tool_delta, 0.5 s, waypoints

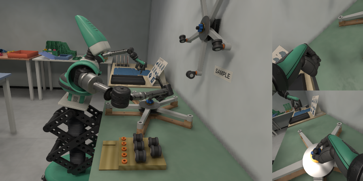R 132 461 1248, -65 66 37, 51 2 86, 10, tips 17 29 125, 16 62 126, 7 44 66, -10 42 58, -21 41 53. L 64 384 1721, 0 100 -1, -100 0 2, 0, tips 21 -44 80, 18 -48 125, 6 -44 74, -10 -40 66, -22 -39 60. Base. Camera 590, 2 31 95, 100 -6 0

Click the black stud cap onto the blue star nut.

R500500500500500500510t499495500i500508500m500501503r500500502l500499503 L500500499501500500500t499499500i500500500m501500500r500500500l500501500 B500500500
